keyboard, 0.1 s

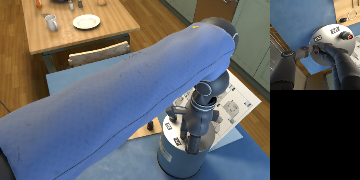R 168 602 346, 0 100 0, 15 0 99, 14, tips 0 -19 176, 15 18 178, -15 19 178. Base. Camera 845, 0 73 68, 100 0 0

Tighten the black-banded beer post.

> e10 x14
